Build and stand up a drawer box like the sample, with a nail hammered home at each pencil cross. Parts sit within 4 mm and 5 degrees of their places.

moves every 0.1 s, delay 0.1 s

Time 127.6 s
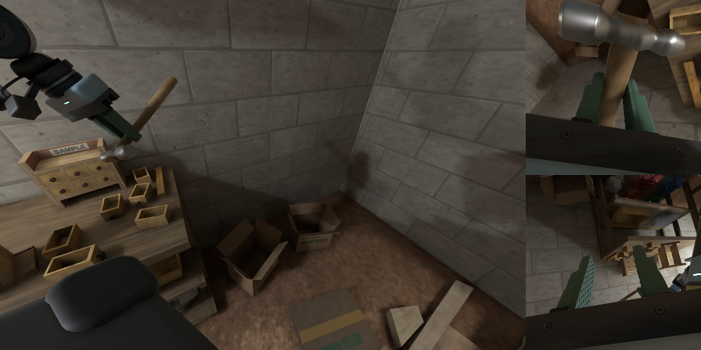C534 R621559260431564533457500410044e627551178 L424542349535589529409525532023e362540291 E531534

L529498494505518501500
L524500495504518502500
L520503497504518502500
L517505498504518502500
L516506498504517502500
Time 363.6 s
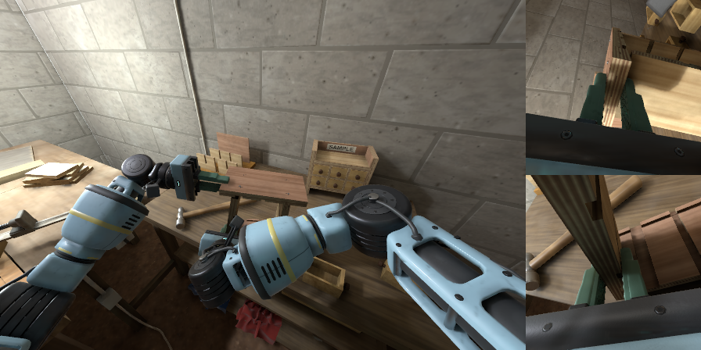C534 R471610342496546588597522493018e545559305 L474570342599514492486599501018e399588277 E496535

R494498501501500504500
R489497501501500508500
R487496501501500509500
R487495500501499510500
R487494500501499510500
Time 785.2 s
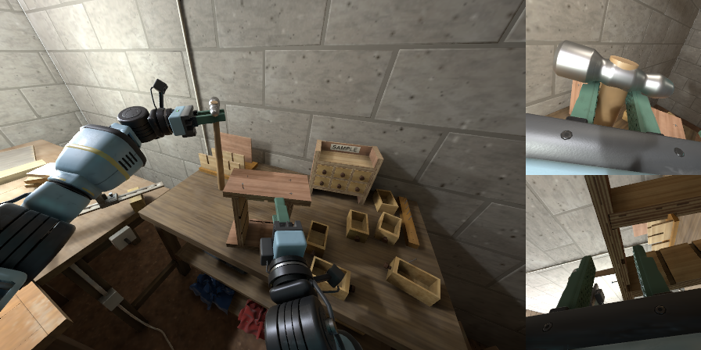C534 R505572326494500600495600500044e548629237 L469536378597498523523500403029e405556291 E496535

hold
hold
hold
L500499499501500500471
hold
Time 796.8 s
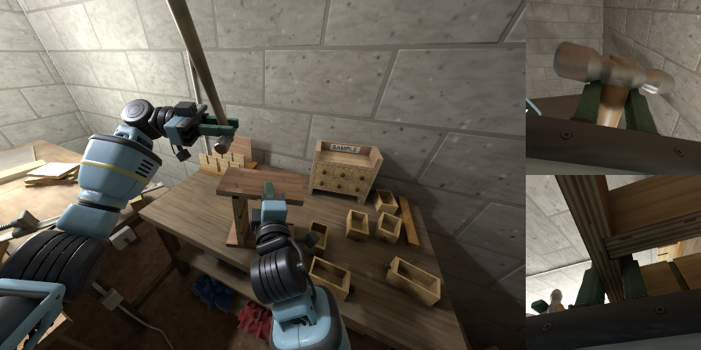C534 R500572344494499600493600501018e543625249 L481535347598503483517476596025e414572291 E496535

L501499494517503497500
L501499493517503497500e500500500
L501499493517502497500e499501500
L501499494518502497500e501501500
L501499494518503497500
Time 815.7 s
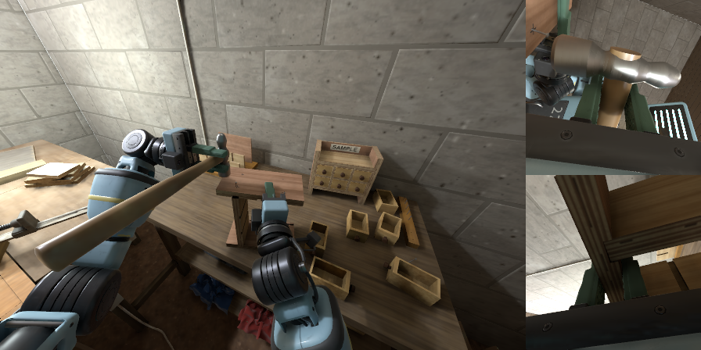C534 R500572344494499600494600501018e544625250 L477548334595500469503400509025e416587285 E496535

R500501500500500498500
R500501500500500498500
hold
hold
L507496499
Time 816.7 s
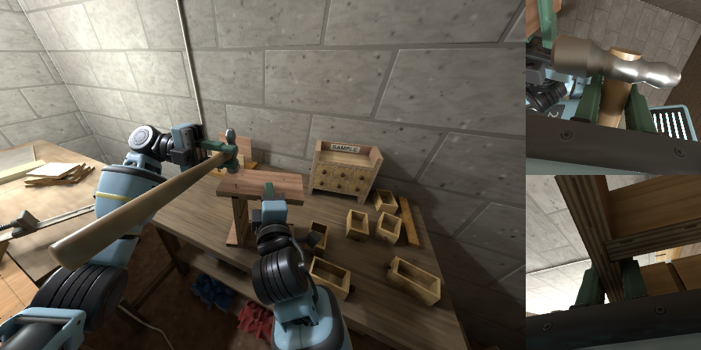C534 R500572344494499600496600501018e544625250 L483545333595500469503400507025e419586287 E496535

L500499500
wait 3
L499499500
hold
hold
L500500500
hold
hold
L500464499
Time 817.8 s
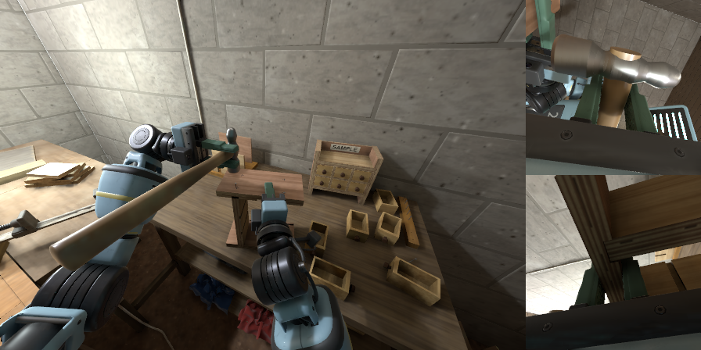C534 R500572344494499600496600501018e544625250 L483545333595500469503400508025e419586286 E496535

L499444498
L500505498501500500500
L500592502e496552473
L499579502e496543476
L499495499
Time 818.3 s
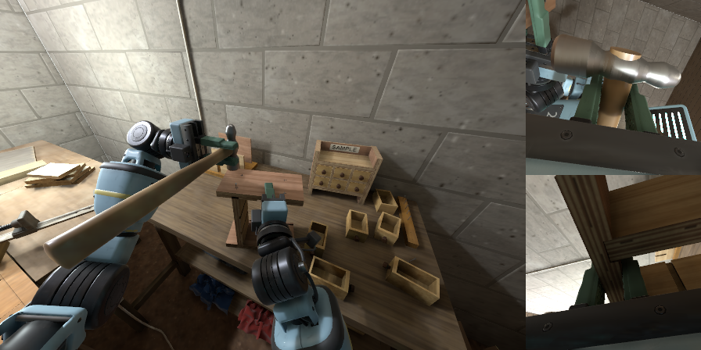C534 R500572344494499600496600501018e544625250 L483554333595498469500400507026e419591283 E496535

L502467501
L501473500
hold
hold
hold
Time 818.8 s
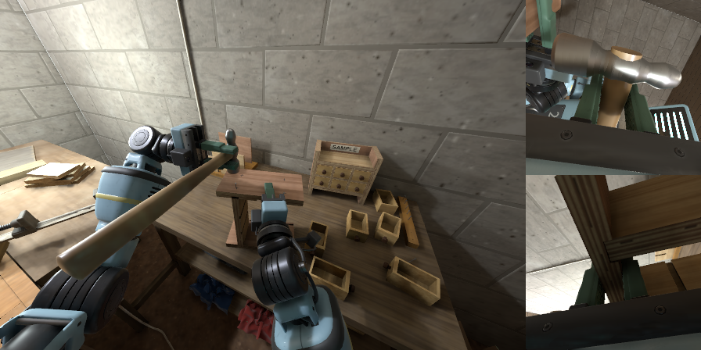C534 R500572344494499600496600501018e544625250 L483545333595500469502400507025e419587286 E496535

hold
L501464500
L501445500
L501507500
L500595503e496552473
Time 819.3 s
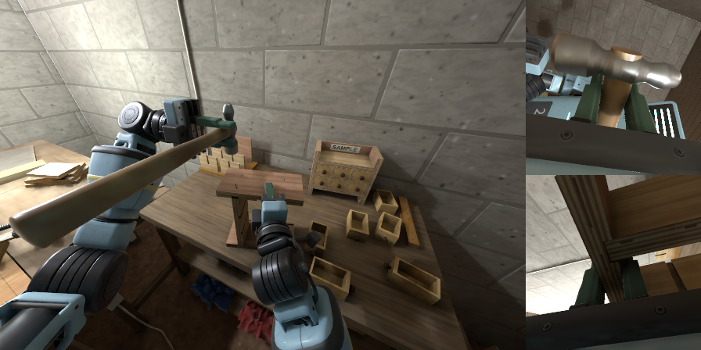C534 R500572344494499600496600501018e544625250 L483537333595501469503400506025e420582289 E496535

L498566502e496537481
L499454500e500475513
L503421500e502453524
L502497498e500498500
L499590501e498549473
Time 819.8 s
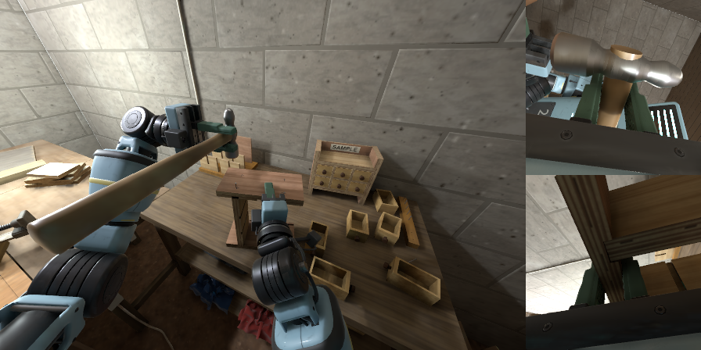C534 R500572344494499600496600501018e544625250 L483540333595502469504400506025e419583288 E496535

L497546502e499527486
L499435500e501465519
L503429500
L502517498
L499592502
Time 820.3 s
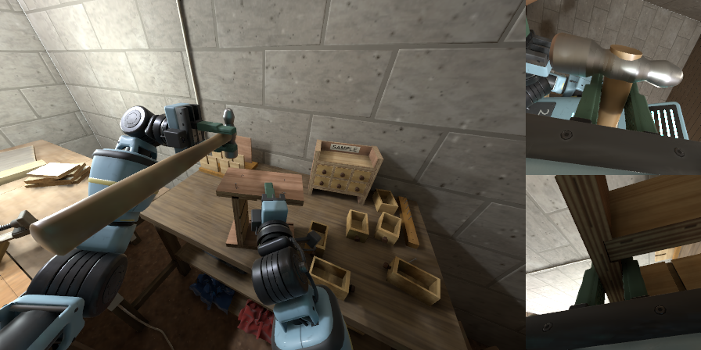C534 R500572344494499600496600501018e543625250 L483542333595501469504400506025e419584288 E496534

L498546502
L500472500e497483509
L503466502
L500480500
hold
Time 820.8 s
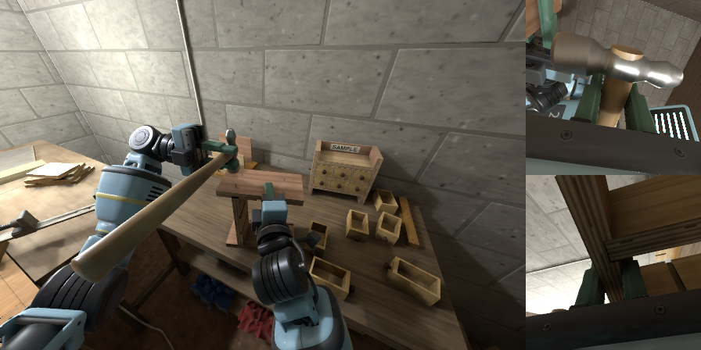C534 R500572344494499600496600501018e544625250 L483545333595500469503400508025e419586286 E496535

hold
hold
hold
R500500501500500500500
R500499501500500502500
R500498501501500503500
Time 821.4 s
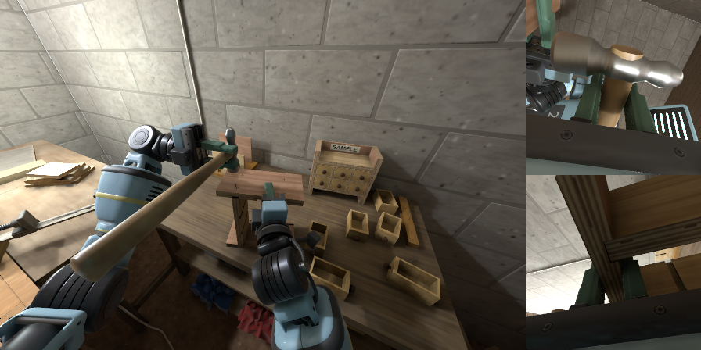C534 R500572344494499600495600500018e544625250 L483545333595500469502400507024e419586286 E496535

R500498500501500504500
hold
hold
hold
R500500501500500499500
hold
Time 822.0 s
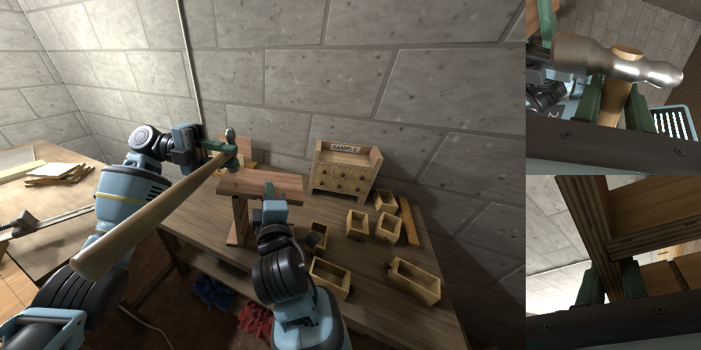C534 R500572344494499600493600501018e543625249 L483545333595500469502400507024e419586286 E496535

hold
hold
R500500499
R500500499501500500500
R500500499
hold
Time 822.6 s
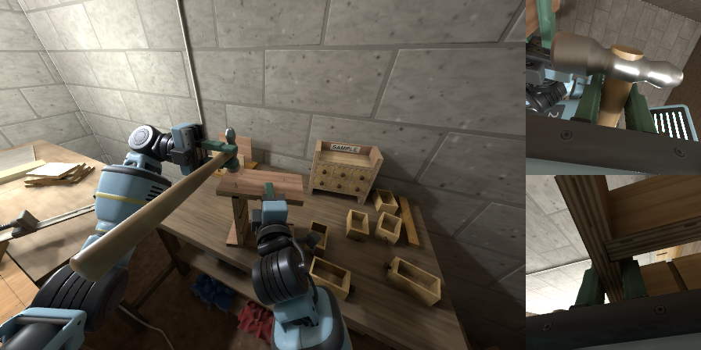C534 R500572344494499600495600501018e544625249 L483545333595500469502400507024e419586286 E496535

hold
L501465497
L502445495
L502506496500500501500
L501592501499500500500e496550473
L499579502
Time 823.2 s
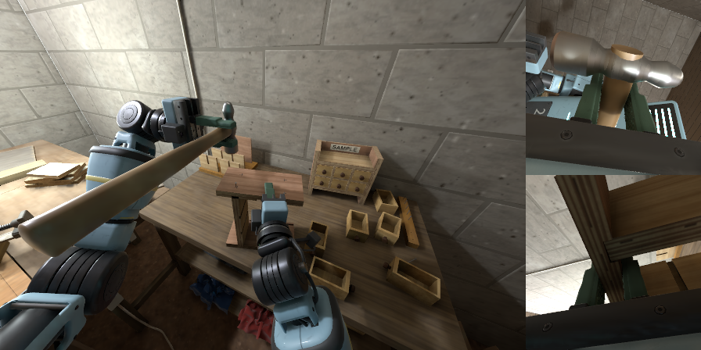C534 R500572344494498600494600501018e543626250 L483543332595501469504400507024e419590285 E496534

L498492499
L502465501
R501499500500501500500 L501471500
L500493499
hold
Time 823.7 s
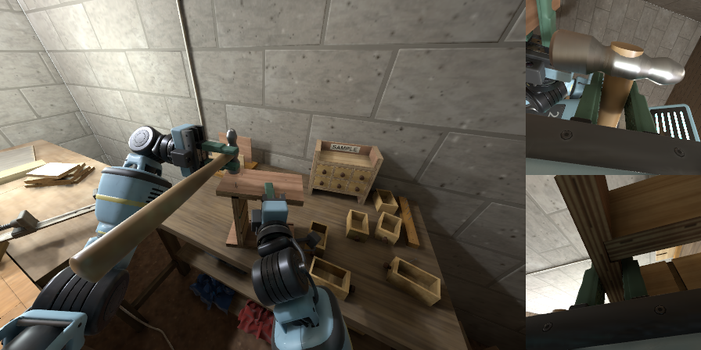C534 R500572344494499600495600501018e543625249 L483545332595500468503400508024e419587286 E496535

R500499500
hold
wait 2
L500498500
hold
hold
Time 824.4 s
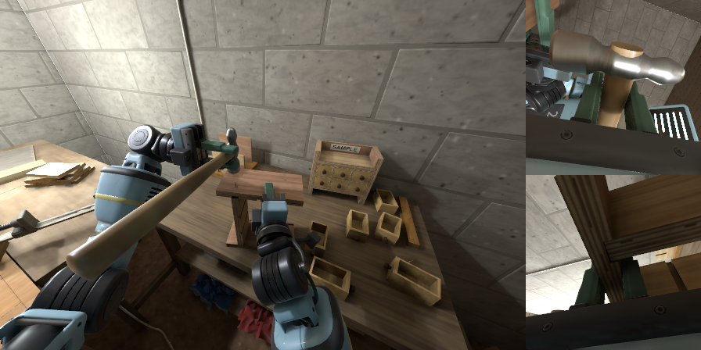C534 R500572344494499600495600501018e544625249 L483545332595500468503400508024e419587286 E496535

hold
R500499500501500502500
R500498500501500503500
hold
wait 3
R500500500500501499500
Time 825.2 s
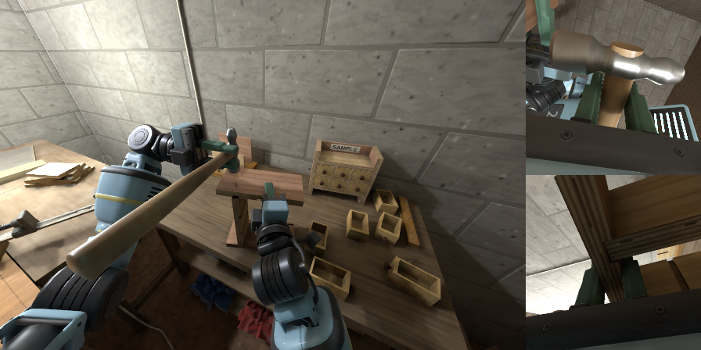C534 R500571344494499600493600501018e543625249 L483545332595500468503400508024e419587286 E496535

R500501500500501498500
R500501500500500497500
R500501500
R500502500500500498500
R500503499500501497500
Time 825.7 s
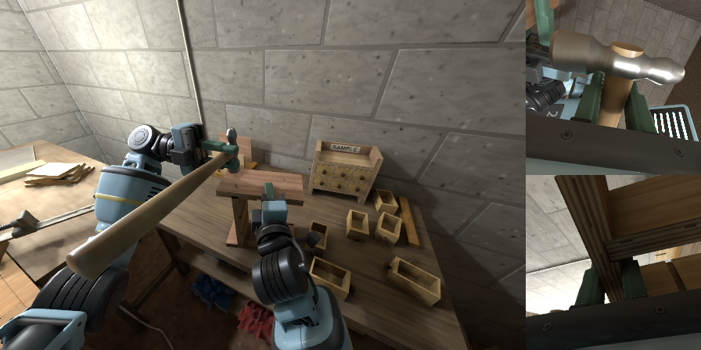C534 R500572344494499600496600501018e544625250 L483545332595500468503400508024e419587286 E496535

hold
hold
hold
R500500500499500501500
R500498500500500504500
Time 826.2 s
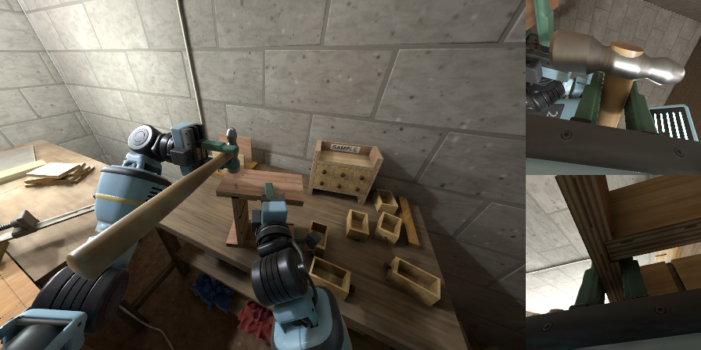C534 R500572344494499600495600501018e544625249 L483545332595500468503400508024e419587286 E496535

hold
hold
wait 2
R500500500500500500500
R500501500500500498500
R500502500500500497500
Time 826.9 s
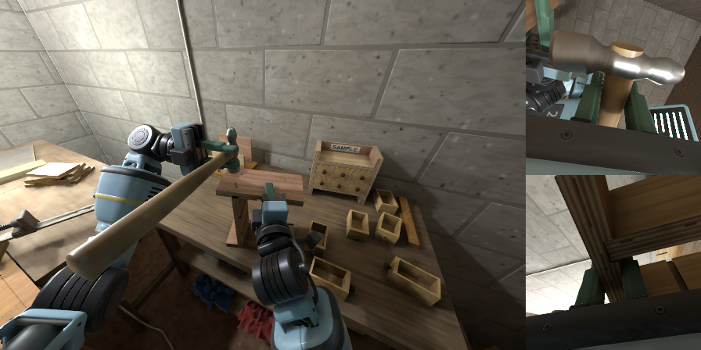C534 R500572344494499600495600501018e544625249 L483545332595500468503400508024e419587286 E496535

R500503500500500496500
hold
hold
L500467498500500499500
L501448496501500498500
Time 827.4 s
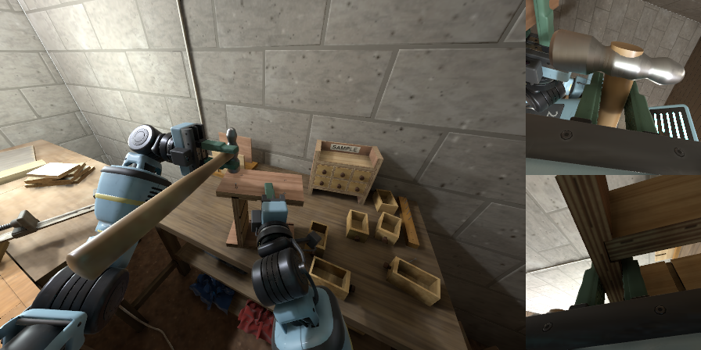C534 R500572344494499600496600501018e544625249 L483540332595499469502400509024e420585287 E496535

L501507497
L501592501e496551471
L499578502
L499490500
L502464502
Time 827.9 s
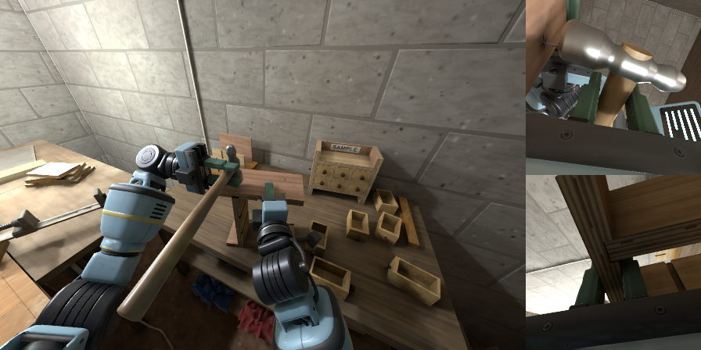C534 R500572344494499600496600501018e544625250 L484552331595498469500400506025e420592283 E496534

R501503501 L501470500
hold
hold
hold
hold
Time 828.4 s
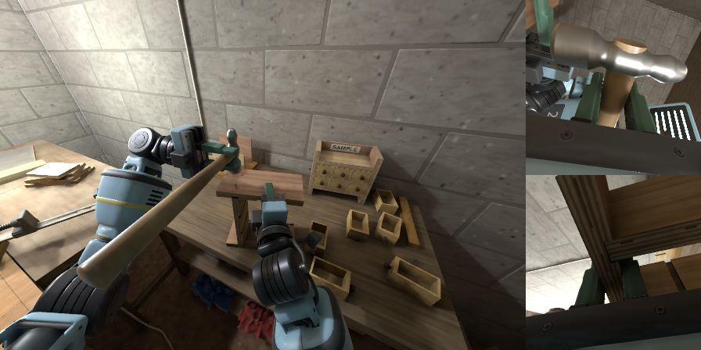C534 R500572344493499600497600501018e544625250 L483545331595499468501400507024e420588285 E496535

R500501501500501501500
R500499501500501504500
R500498501500500504500
hold
hold
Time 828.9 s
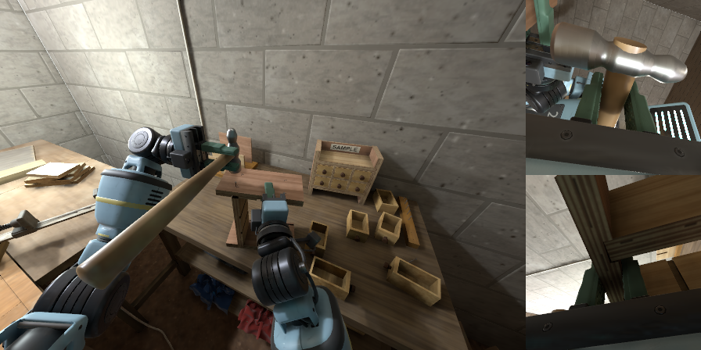C534 R500571344494499600493600501018e543625249 L483545331595499468501400507024e420588285 E496535

hold
R500500500501501499500
R500502500500501498500
R500503500500500497500
R500503500500500497500
R500503500499500497500
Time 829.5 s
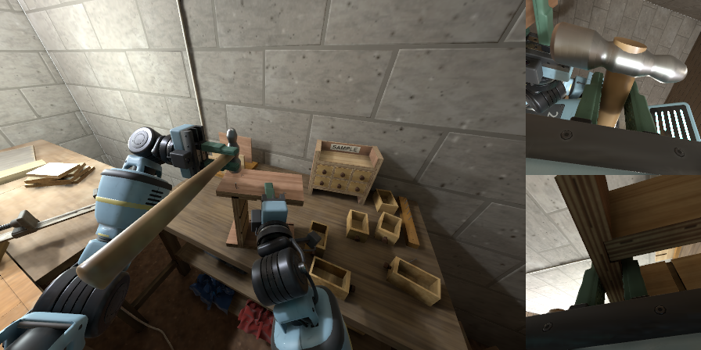C534 R500572344494498600496600501018e544625249 L483545331595499468501400507024e420588285 E496535

hold
hold
R500501500500500501500
R500499500500500504500e500499501
R499498501
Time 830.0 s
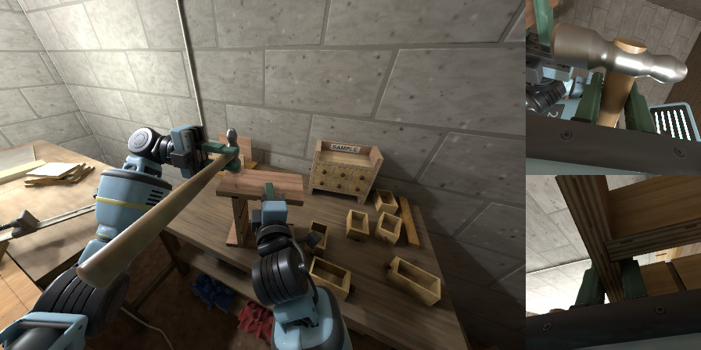C534 R500572344494499600494600501018e544625250 L483545331595499468501400507024e420588285 E496535

hold
R500499500
hold
R500500500501500500500
R500501500501500498500
R500503500500500497500
R500503500500500497500
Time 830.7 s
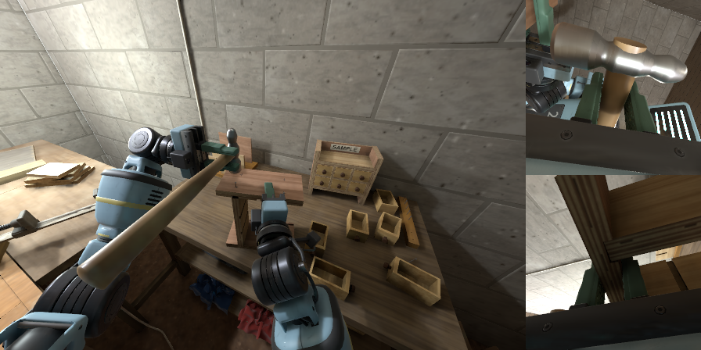C534 R500572344494499600496600501018e545625250 L483545331595499468501400507024e420588285 E496535

R500504500499500497500
R500505500499500497500
R500506501
R499507501
hold
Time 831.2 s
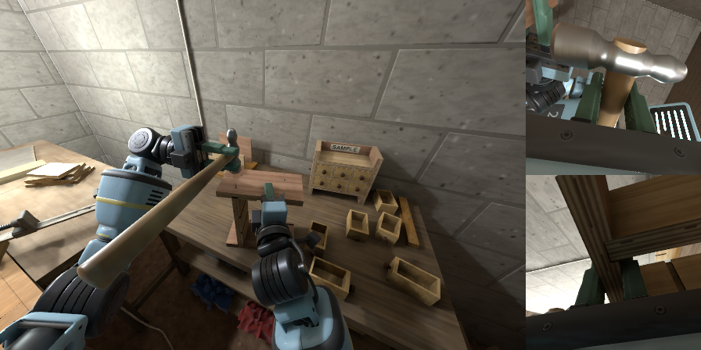C534 R500572344494498600497600502018e545625250 L483545331595499468501400507024e420588285 E496535

R500508501
hold
R500507501498500497500
hold
hold
L499469500500500502500
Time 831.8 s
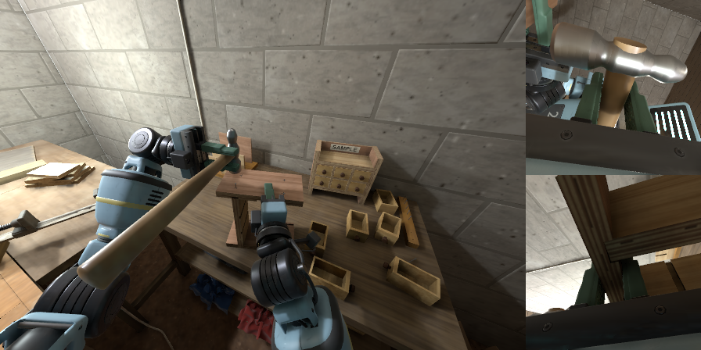C534 R500572344494498600497600502018e545625250 L483545331595499468501400507024e420588285 E496535

L497454499500500504500
L498513499
L499595502e495550471
hold
L499486500
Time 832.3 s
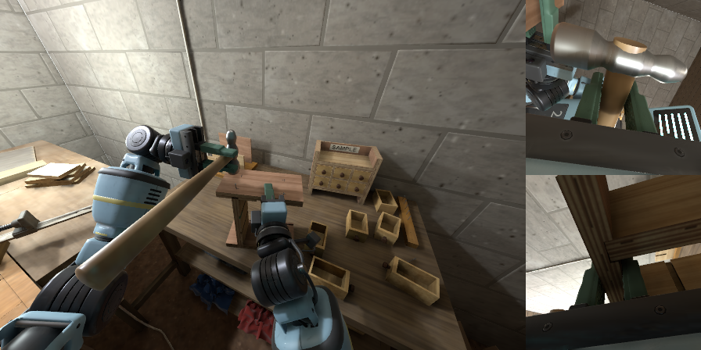C534 R500572344494498600497600502018e545626250 L482556330595500468502400505030e418594282 E496535

R501507502 L502453500
L502465496
hold
hold
hold
